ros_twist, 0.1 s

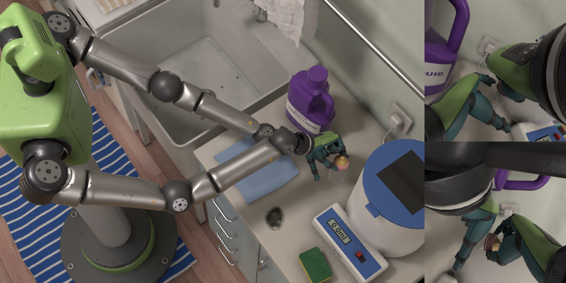R 843 -118 979, 60 -48 -64, 62 79 -1, 24, tips 15 19 124, 14 72 125, 6 45 63, -10 42 57, -22 41 51. L 824 -120 940, 53 -78 -33, -83 -56 0, 96, tips 15 11 123, 23 -103 125, 6 -105 125, -10 -40 66, -21 -39 60. Camera 491 -801 2510, -1 45 -89, 100 -7 -5

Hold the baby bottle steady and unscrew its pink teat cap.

right_twist: {linear: {x: -0.006, y: 0.008, z: 0.000}, angular: {x: 0.00, y: 0.00, z: 0.00}}
right_gripper: {position: 0.009}
right_thumb: {thumb_x: 0.000, thumb_y: 0.000, thumb_z: 0.000}
right_index: {index_x: 0.000, index_y: 0.000, index_z: 0.000}
right_middle: {middle_x: 0.000, middle_y: 0.000, middle_z: 0.000}
right_ring: {ring_x: 0.004, ring_y: 0.019, ring_z: -0.010}
right_little: {little_x: 0.000, little_y: 0.000, little_z: 0.000}
left_twist: {linear: {x: 0.000, y: 0.000, z: 0.000}, angular: {x: 0.00, y: 0.00, z: 0.00}}
left_gripper: {position: 0.083}
left_thumb: {thumb_x: 0.001, thumb_y: 0.009, thumb_z: 0.003}
left_index: {index_x: 0.000, index_y: -0.037, index_z: -0.004}
left_middle: {middle_x: 0.000, middle_y: 0.030, middle_z: 0.000}
left_ring: {ring_x: 0.000, ring_y: 0.000, ring_z: 0.000}
left_little: {little_x: 0.000, little_y: 0.000, little_z: 0.000}
